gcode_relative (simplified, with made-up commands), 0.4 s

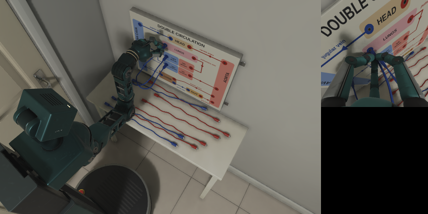R 638 86 387, 85 -18 -49, -51 -49 -71, 5, tips 0 -9 151, 10 6 151, -10 6 151. Base. Camera 30 -455 1262, 37 33 -87, 64 -76 -2

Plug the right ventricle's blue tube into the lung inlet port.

G91 G1 X8.6 Y0.9 Z-1.7 A0.0 B0.0 C0.0 S0.0
M100 (thumb) 0.0 1.6 -0.9
M100 (index) -2.4 -1.2 -1.1
M100 (middle) 1.9 -0.9 -1.0
M100 (base) -0.4 0.0 0.0
